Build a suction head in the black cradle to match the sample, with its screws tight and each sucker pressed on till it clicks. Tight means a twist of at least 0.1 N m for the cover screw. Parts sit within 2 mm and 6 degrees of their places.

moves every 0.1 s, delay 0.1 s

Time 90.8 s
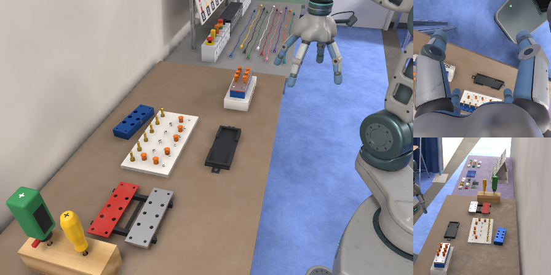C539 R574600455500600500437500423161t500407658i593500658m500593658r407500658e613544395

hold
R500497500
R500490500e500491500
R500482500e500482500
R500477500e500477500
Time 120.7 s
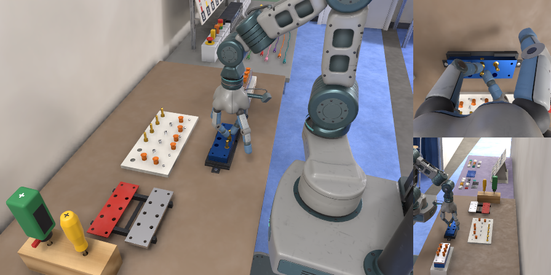C539 R519643437500600500413500451003t500490657i597500655m500511657r403500655e573534416

R500509500
hold
hold
hold
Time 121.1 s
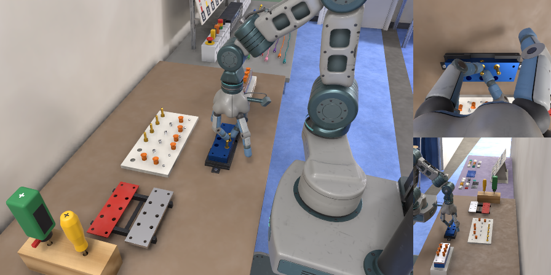C539 R519646437500600500413500451003t500490657i597500655m500511657r403500655e571535417

Rt500504497m500493496
Rt500501500m500501500
Rt500498500m500502500
Rt500496500m500504500
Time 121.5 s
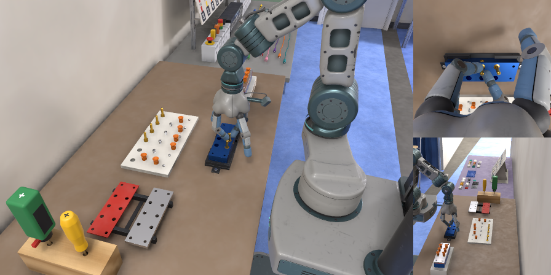C539 R519646437500600500413500451005t500489657i597500655m500513657r403500655e571535417

Rt500491500i508500496m500508500r492500496
Rt500491500i517500491m500508500r483500491
Ri516500491m500505500r484500491
Rt500498500i517500488r483500488
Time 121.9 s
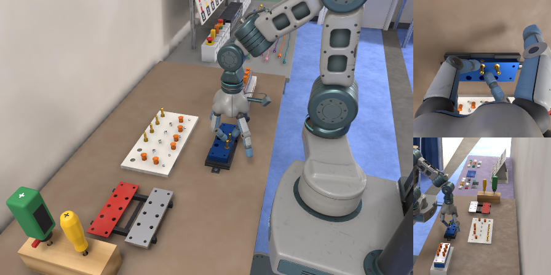C539 R519646437500600500413500451022t500479657i610500649m500520657r390500649e571535417

R499493500i512500491r488500491
R498480500i509500493r491500493
R487474501i506500495r494500495
R469479503
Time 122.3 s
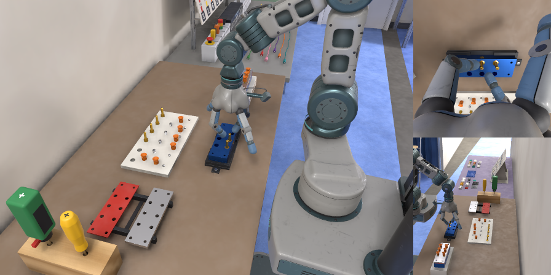C539 R519640437500600500413500451022t500479657i621500640m500521657r379500641e574534416

R453488505i502500498r498500498
R447495506
R448499506
R448501506r499500500e455511511
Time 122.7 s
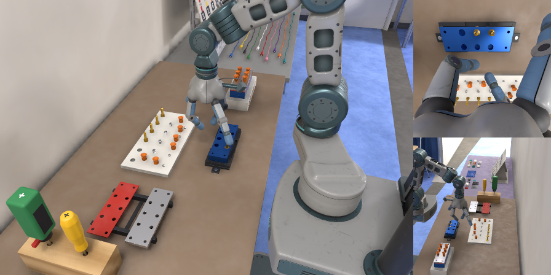C539 R497635439500600500413500451022t500479657i624500638m500521657r377500638e557536419

R447502506
R448502506
R447503506
R447503506
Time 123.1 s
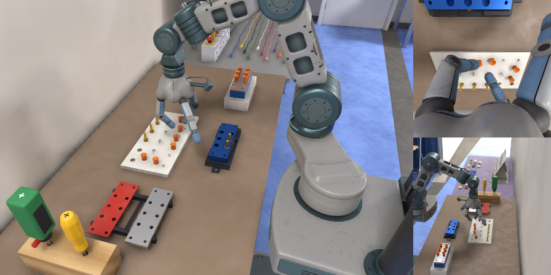C539 R475636442501600499413500451022t500479657i624500638m500521657r376500638e537542423

R450505506
R454510505
R463516504
R476520503
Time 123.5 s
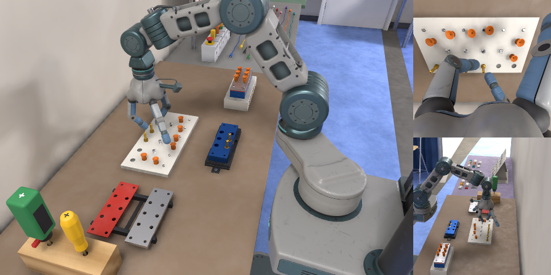C539 R455640444501600499413500451022t500479657i624500638m500521657r376500638e520550425

R488519502
R496515501
R499512500
R501511500
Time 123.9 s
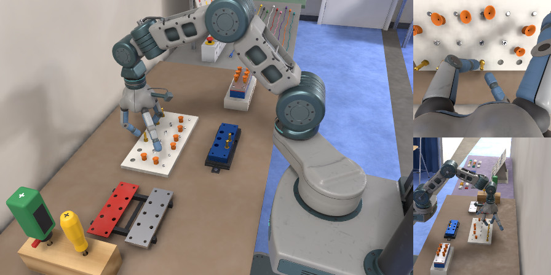C539 R452647444500600500413500451022t500479657i624500638m500521657r376500638e515553425

R500508500
R500504500
hold
hold
